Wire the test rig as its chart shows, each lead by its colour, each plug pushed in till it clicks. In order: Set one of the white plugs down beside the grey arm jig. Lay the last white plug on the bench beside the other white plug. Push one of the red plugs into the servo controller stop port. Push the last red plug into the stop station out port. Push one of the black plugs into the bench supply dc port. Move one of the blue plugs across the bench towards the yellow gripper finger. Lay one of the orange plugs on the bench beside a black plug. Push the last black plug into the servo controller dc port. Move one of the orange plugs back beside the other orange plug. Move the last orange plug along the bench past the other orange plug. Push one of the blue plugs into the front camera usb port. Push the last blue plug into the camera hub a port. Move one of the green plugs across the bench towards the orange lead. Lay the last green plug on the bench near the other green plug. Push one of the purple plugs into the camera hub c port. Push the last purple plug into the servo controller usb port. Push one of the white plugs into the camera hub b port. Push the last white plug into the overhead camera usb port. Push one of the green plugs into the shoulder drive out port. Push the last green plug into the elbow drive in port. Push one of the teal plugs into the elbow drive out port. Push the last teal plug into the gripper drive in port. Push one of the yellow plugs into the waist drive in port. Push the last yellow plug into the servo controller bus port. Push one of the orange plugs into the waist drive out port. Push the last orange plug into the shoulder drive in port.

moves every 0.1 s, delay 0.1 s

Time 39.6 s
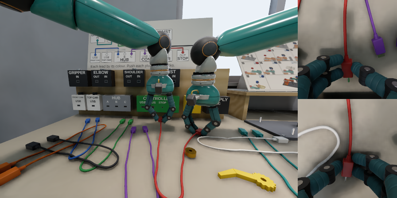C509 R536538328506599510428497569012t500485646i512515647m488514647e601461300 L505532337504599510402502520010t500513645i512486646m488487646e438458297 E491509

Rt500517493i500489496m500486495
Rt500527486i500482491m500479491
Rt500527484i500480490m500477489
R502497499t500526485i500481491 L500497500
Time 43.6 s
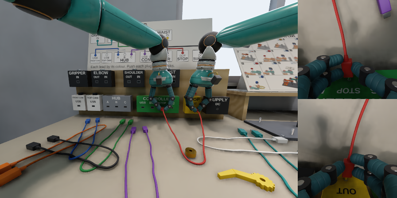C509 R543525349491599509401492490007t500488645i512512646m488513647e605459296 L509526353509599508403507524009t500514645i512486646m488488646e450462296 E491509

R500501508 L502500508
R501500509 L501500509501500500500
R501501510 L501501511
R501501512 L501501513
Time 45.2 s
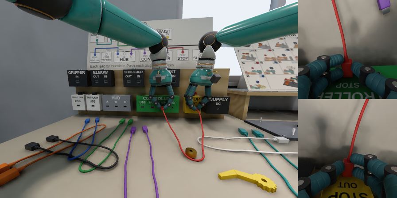C510 R543523350491599510401492490007t500488645i512511645m488513647e604459296 L509524353509599507403507525010t500514645i512487646m488487646e451462295 E491509

R481481486501494499500i500509502m500508501 L480463488501498501500t500504500m500495500
R466490488500489499500i500505501 L466477494500497501500t500504500e464479497
R453497489500484500500t500498500 L454493496499496500500i500498500
R448500488500483499500e468501522 L449500495499495500500t500502501m500498501
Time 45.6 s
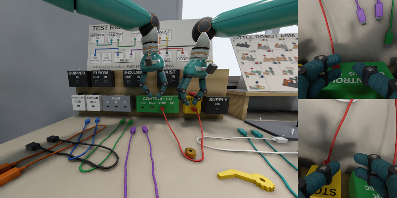C509 R531517344491599509403493477021t500480646i512518646m488518646e601457298 L497512349508599509402506521018t500518645i512483646m488483646e438452296 E491509

R447500487500483499500e463499522 L448501495500495501500
R447500486501482499500 L449501495500495501500m500499500
R448500487501482500500 L449501495500495501500
R448499488500483500500 L449500495500495501500
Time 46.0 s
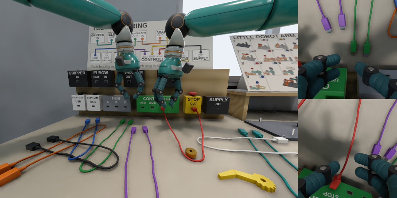C509 R508517338490599507413495452021t500480645i512518646m488519646e586458308 L474512347507599510401505514020t500519646i512482646m488482647e416450292 E491509

R448500487500483500500 L449501495500495501500e462497484
R447500486501483500500 L448501495500495501500e464496481
R448500487501483500500 L449500495500495501500e467496480
R448500487501482499500 L449501495500495501500
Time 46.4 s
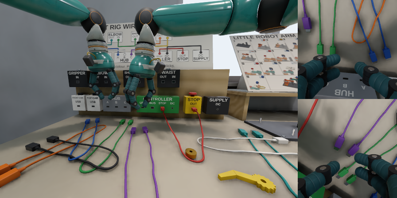C509 R485517332489599505428496431021t500480645i512518646m488519646e567459314 L452513345505599511400504506020t500519646i512482646m488482646e399449285 E491509

R448500487501482500500e449501502 L449500495500495501500
R447499487501483500500e449500498 L448500495500495501500
R447500487501483500500e450499494 L448501495500495501500
R448500487501483500500 L449501495500495501500
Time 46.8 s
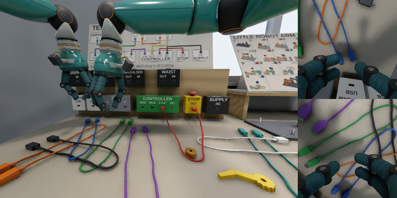C509 R464517327489599503446497416021t500480645i512518646m488519646e544460315 L432513343503599512400503499021t500519646i512482646m488482646e386449275 E491509

R448500487501483500500 L449500495500495501500
R448500487501483500500 L449500495500495501500
R451500488502483501500 L452500495500495501500
R460500490502486501500 L461501496500496501500e490499487
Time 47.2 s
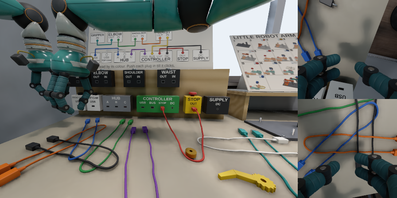C509 R438517321489599501473498404021t500480645i512518646m488519646e521461309 L406513340501599512400502491021t500519646i512482646m488482646e376450266 E491509

R472500493501491500500 L473500498500497501500
R486500496500496500500 L487499499
hold
R500499501
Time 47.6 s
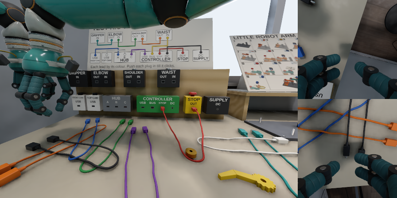C509 R428517318489599500485499401021t500480645i512518646m488519646e507462302 L396513339500599512401501487021t500519646i512482646m488482646e373450261 E491509

hold
hold
R497512501
R495524502
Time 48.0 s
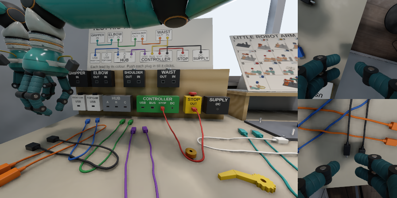C509 R428517319489599501485499401021t500480645i512518646m488519646e507462302 L396513339499599512401501487021t500519646i512482646m488482646e372450261 E491509

R494534502
R494537503e493518495
R496533501e495515496
R498525500
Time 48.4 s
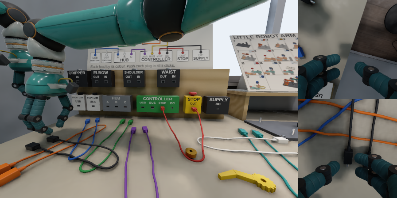C509 R425532320489599500485499401021t500480645i512518646m488519646e504469300 L396513339499599512401501487021t500519646i512482646m488482646e372450261 E491509

R500514500 L500500500
hold
hold
hold
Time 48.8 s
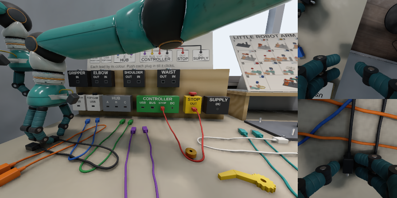C509 R425537320489599501484499401021t500480645i512518646m488519646e503473299 L396513339499599512401501487021t500519646i512482646m488482646e372450261 E491509

R500500500499500500500
R500501500
R500503500
R500504500
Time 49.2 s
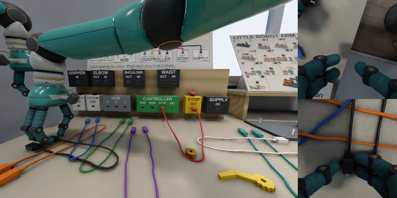C509 R425537320489599500484498401021t500480645i512518646m488519646e503473299 L396513339499599512401501487021t500519646i512482646m488482646e372450261 E491509

R500504500
R500500500
hold
hold
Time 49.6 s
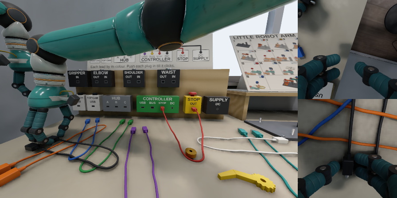C509 R425538320489599500484498401021t500480645i512518646m488519646e503474299 L396513339499599512401501487021t500519646i512482646m488482646e372450261 E491509

hold
hold
hold
hold
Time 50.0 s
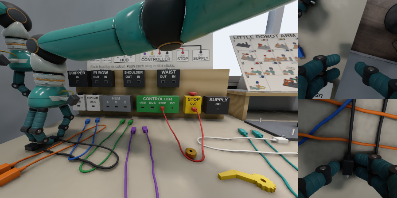C509 R425538320489599500484498401021t500480645i512518646m488519646e503474299 L396513339499599512401501487021t500519646i512482646m488482646e372450261 E491509

R501501499
R501502499500499500500
R501502499
Ri500501501
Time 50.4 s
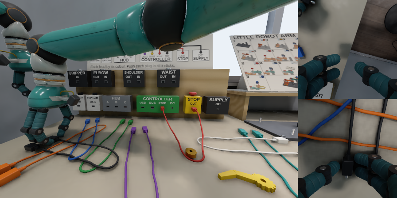C509 R425538319489599500485498401021t500480645i512518646m488518646e503474300 L396513339499599512401501487021t500519646i512482646m488482646e372450261 E491509

hold
hold
Rt500504500i500497500m500496500
hold
Rt500504500i500496500m500496500
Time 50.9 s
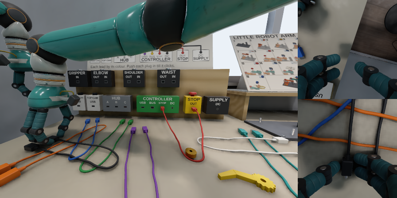C509 R425538319489599499485498401018t500482645i512517646m488517646e504474300 L396513339499599512401501487021t500519646i512482646m488482646e372450261 E491509

Rt500504500m500496500
Rt500505500i500496500m500496500
Rt500499500i500501500m500496500
Rt500505498i500496499m500496499
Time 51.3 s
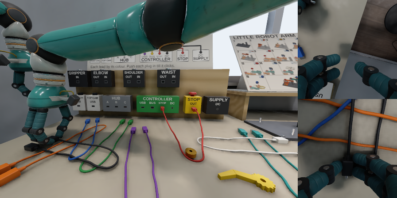C509 R425538319489599499485498401013t500485646i512516646m488514647e503474300 L396513339499599512401501487021t500519646i512482646m488482646e372450261 E491509

Rt500516492i500488495m500488494
Rt500526486i500480492m500481491
Rt500527485i500478491m500479490
R502496501501501500500i500479491
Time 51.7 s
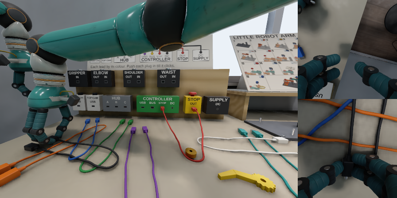C509 R425538319489599499485498401010t500487644i512514646m488512646e504474300 L396513339499599512401501487021t500519646i512482646m488482646e372450261 E491509

R506486503501503500500m500479490
R513478506501508500500t500523488i500481492m500481491
R520476508501513500500t500518492i500486495m500486494
R525477510501517500500i500486494
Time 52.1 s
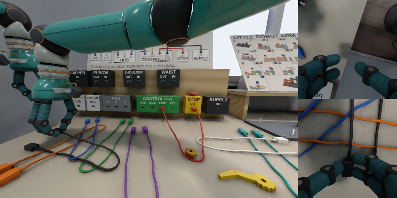C509 R430532321489599502477499403009t500487644i512514646m488512646e507471302 L396513339499599512401501487021t500519646i512482646m488482646e372450261 E491509

R526479510500518500500
R525482511500518500500i500485494
R524484511500517500500e522485509
R524486511500517500500
